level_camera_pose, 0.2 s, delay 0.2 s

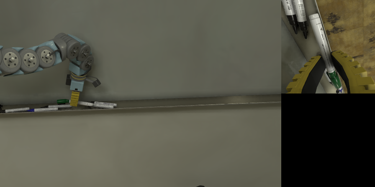R -291 998 1366, -23 97 -1, 6 0 -100, 13. Base. Camera 1041, 0 57 82, 100 0 0
R427749591477597499506500400013 B500500500

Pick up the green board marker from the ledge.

R429744591463593497507500400010
